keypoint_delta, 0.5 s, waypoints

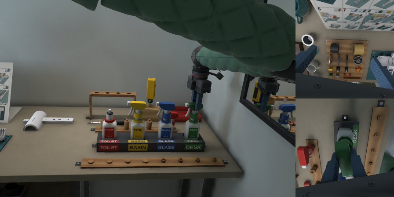R 229 386 980, 0 100 0, 35 0 -94, 23. L -958 275 1049, 0 100 0, 100 0 -8, 110. Base. Camera 1383, 2 35 94, 100 -7 0

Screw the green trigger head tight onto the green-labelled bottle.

R499500500511501480490500521 L500500500 B500500500
